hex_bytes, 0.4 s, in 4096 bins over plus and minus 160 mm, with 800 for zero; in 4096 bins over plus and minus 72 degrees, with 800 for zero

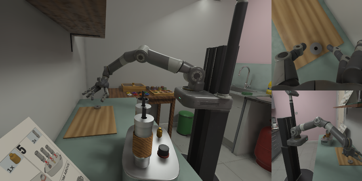R -306 329 1002, -20 80 -57, -95 -2 31, 69, tips 0 -47 176, 30 125 156, 0 45 178, -30 125 156. Base. Camera 419, 1 24 97, 100 -4 0

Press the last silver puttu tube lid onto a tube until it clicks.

6D67F79898008008008BD800800800800800800800800800800800800800800800
